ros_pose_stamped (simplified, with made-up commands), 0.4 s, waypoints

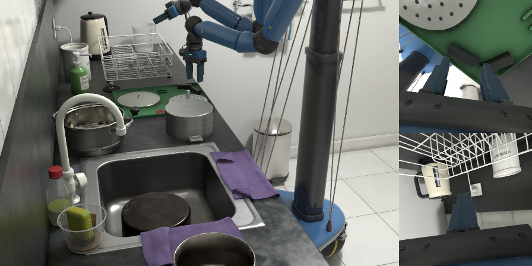R 510 -448 1151, 78 -41 -47, 47 88 0, 0. L 409 -117 971, 0 0 -100, 53 -85 0, 51. Base. Camera 860 1779 1630, -22 -88 -43, -97 24 -1
right_pose: {position: {x: 0.5100, y: -0.4479, z: 1.1512}, orientation: {x: 0.206, y: 0.833, z: -0.125, w: 0.498}}
right_gripper: {position: 0.0000}
left_pose: {position: {x: 0.4089, y: -0.1167, z: 0.9713}, orientation: {x: -0.961, y: -0.276, z: -0.001, w: 0.001}}
left_gripper: {position: 0.0514}
base: {forward: 0.0000, left: 0.0000, turn_left: 0.000}

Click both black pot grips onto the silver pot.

right_pose: {position: {x: 0.5101, y: -0.4475, z: 1.1513}, orientation: {x: 0.206, y: 0.833, z: -0.125, w: 0.498}}
left_pose: {position: {x: 0.4089, y: -0.1167, z: 0.9633}, orientation: {x: -0.865, y: -0.502, z: -0.001, w: 0.001}}
left_gripper: {position: 0.0355}
base: {forward: -0.0001, left: 0.0006, turn_left: 0.000}
